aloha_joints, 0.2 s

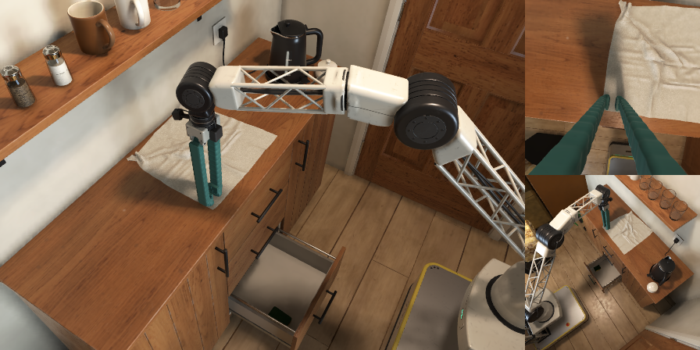R joints -18 43 57 0 80 17, 1044 313 772, 0 0 -100, 0 -100 0, 18. Torso joints 225. Camera 513 942 1822, 31 -57 -76, -86 -51 3
[-0.307, 0.754, 0.991, 0.002, 1.396, 0.302, 0.10, 0.225]

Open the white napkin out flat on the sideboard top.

[-0.311, 0.749, 1.002, 0.002, 1.389, 0.307, 0.09, 0.225]
